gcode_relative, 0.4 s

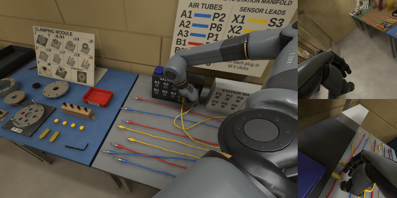R 395 -455 77, 20 2 -98, -78 -60 -17, 23, tips 17 27 123, 25 66 124, 6 66 125, -13 40 67. L 246 523 510, 0 1 -100, -68 -73 -1, 22, tips 16 -28 124, 25 -66 124, 6 -66 124, -13 -40 66. Base. Head -35 48. Camera 115 -45 612, 55 -38 -74, -57 -82 0

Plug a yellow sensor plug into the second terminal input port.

T1 G91 G1 X-13.4 Y50.5 Z13.1 A-1.6 B0.6 C14.7 S23.1
T2 G91 G1 X0.0 Y0.0 Z0.0 A0.0 B0.0 C0.0 S22.2
